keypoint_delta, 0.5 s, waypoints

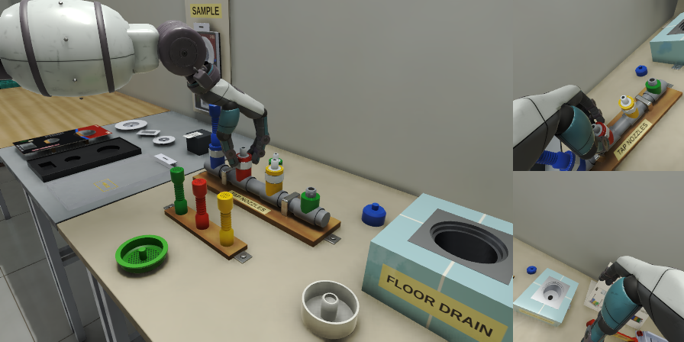R 309 24 227, 0 100 0, 77 0 64, 119, tips 21 -14 152, 30 130 154, 6 130 155. L -28 283 664, -1 100 0, -86 -1 -52, 27, tips 25 -34 153, 34 -81 155, 9 -81 154. Base. Camera 379, 0 43 90, 100 0 0

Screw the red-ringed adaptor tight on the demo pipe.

R500500500 L500500500511500529488500468t494474492i499516495m499510497 B500500500
